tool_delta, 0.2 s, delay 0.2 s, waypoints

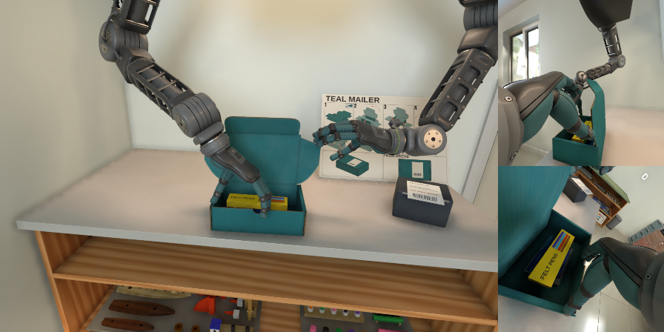R -15 316 574, -7 100 0, 98 7 -20, 96, tips 15 -15 122, 21 104 124, 4 105 126, -13 105 122. L 197 205 671, -80 53 29, 60 67 44, 84, tips 15 2 125, 21 -96 126, 4 -97 125, -12 -98 122. Base. Camera 387, 1 36 93, 100 -2 0

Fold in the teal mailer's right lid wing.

R501498505499500501493t501510503i500500500m500500500r500500500 L505497505503500494504t500502499i500499500m500499500r500500500 B500500500
